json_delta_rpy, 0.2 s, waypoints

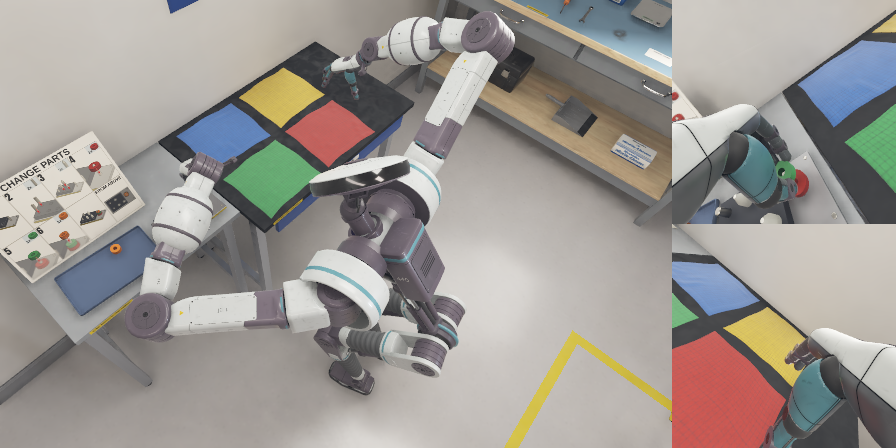R 544 -630 959, 0 0 -100, 100 0 0, 119, tips 21 -14 152, 30 130 154, 6 130 155. L 740 23 903, 2 1 -100, -97 24 -1, 29, tips 21 -33 154, 30 -80 154, 6 -83 155. Base. Camera -53 646 2158, 21 -50 -84, -87 -48 7

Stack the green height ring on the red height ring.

{"right": {"thumb": {"thumb_x": 0.0, "thumb_y": 0.1, "thumb_z": 0.0}}, "left": {"position": {"x": 0.0, "y": 0.0, "z": -6.0}, "grip": 0.12, "thumb": {"thumb_x": 1.2, "thumb_y": -15.0, "thumb_z": -3.3}, "index": {"index_x": -0.7, "index_y": 7.6, "index_z": -2.1}, "middle": {"middle_x": 0.2, "middle_y": 6.4, "middle_z": -2.0}}, "base": {"forward": -0.1, "left": 0.0, "turn_left": 0.0}}
